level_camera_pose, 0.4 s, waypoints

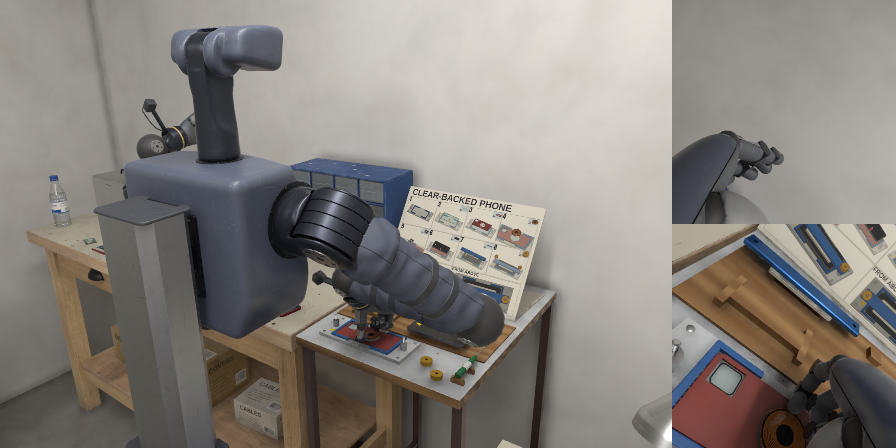R 59 689 1175, 0 100 0, 62 0 79, 23, tips 17 20 106, 16 73 108, 6 44 67, -10 42 59, -22 40 54. L -293 175 1466, 97 -17 15, 17 14 -98, 96, tips 15 12 123, 21 -106 124, 4 -106 125, -13 -107 122, -28 -104 102. Base. Camera 701, -1 32 95, 100 4 0
R515672544500600500562500579023t500500500i500500500m500500500r500500500l500500500 L427544617597483515517514402096t500500500i500500500m500500500r500500500l500500500 B500500500

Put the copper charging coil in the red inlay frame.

R515673544500600500562500579019t500502500i500497500m500500501r500499501
